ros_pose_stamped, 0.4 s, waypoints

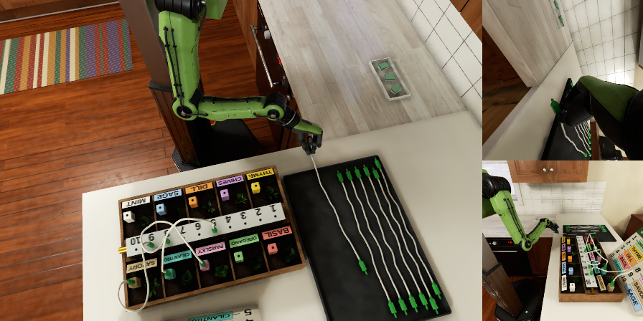R 488 -279 966, 29 -51 -81, 90 44 5, 0, tips 15 38 125, 16 54 126, 6 44 65, -10 42 58. Base. Camera 388 -813 1934, -12 41 -90, 97 23 -2
pose: {position: {x: 0.4880, y: -0.2795, z: 0.9660}, orientation: {x: 0.509, y: 0.804, z: -0.142, w: 0.273}}
gripper: {position: 0.0000}
thumb: {thumb_x: 0.0151, thumb_y: 0.0381, thumb_z: 0.1246}
index: {index_x: 0.0161, index_y: 0.0541, index_z: 0.1262}
middle: {middle_x: 0.0063, middle_y: 0.0437, middle_z: 0.0647}
ring: {ring_x: -0.0102, ring_y: 0.0420, ring_z: 0.0579}
base: {forward: 0.0000, left: 0.0000, turn_left: 0.000}

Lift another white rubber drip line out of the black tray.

pose: {position: {x: 0.4310, y: -0.2259, z: 0.9482}, orientation: {x: 0.490, y: 0.824, z: -0.113, w: 0.261}}
thumb: {thumb_x: 0.0161, thumb_y: 0.0503, thumb_z: 0.1206}
index: {index_x: 0.0183, index_y: 0.0404, index_z: 0.1212}
middle: {middle_x: 0.0063, middle_y: 0.0441, middle_z: 0.0640}
ring: {ring_x: -0.0102, ring_y: 0.0431, ring_z: 0.0561}
